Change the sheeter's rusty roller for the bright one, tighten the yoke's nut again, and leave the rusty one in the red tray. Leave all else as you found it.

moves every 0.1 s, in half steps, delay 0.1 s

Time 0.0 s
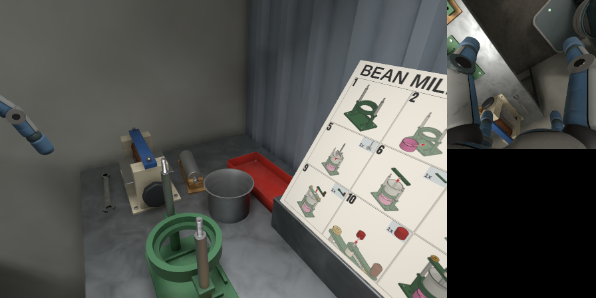C529 R418545319500600500435500576161t500407658i593500658m500593658r407500658e355500290

hold
B504500498
B514500494
B527500488
B540499483
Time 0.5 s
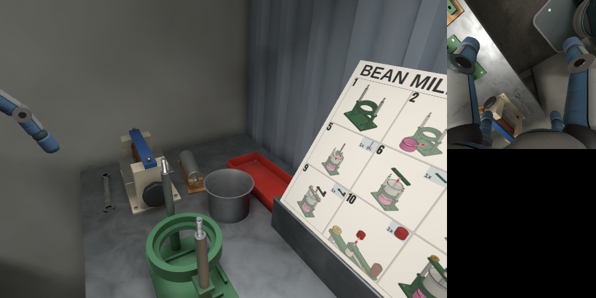C529 R422544320500600500436500577161t500407658i593500658m500593658r407500658e357500291

B550499479
B556499477
B559499475
B559499474
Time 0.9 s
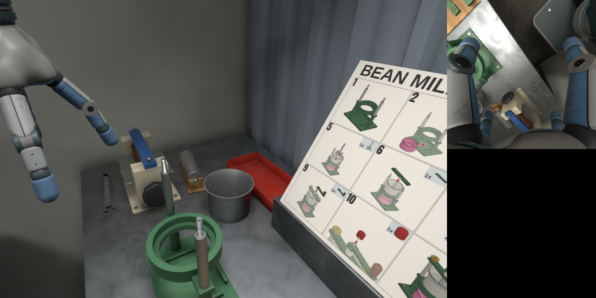C529 R442545327500600500441500581161t500407658i593500658m500593658r407500658e374500302

R500500498 B555499477
B548499480
B539499484
R498498500 B527499489
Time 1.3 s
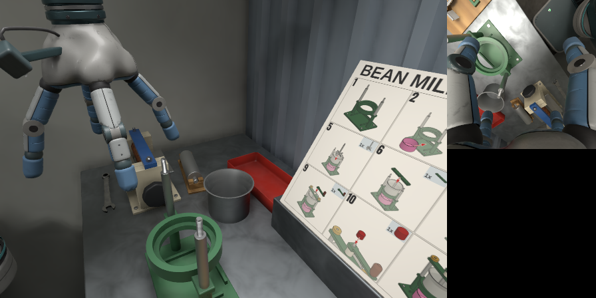C529 R463545332500600500447500585161t500407658i593500658m500593658r407500658e394500312

B513500496
hold
hold
hold
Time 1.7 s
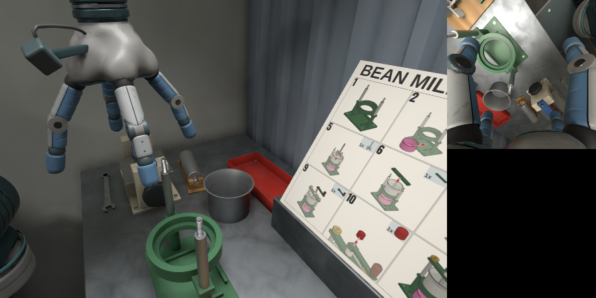C529 R467544333500600500448500586161t500407658i593500658m500593658r407500658e401499315

hold
hold
hold
Ri503500499r497500499
Ri512500494r488500494
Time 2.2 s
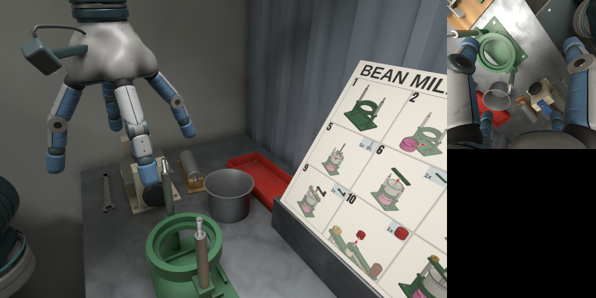C529 R467544333500600500448500586161t500407658i593500658m500593658r407500658e401500315

Ri519500490r481500490
Ri520500488r480500488
Ri518500488r482500488
Ri514500489r486500489
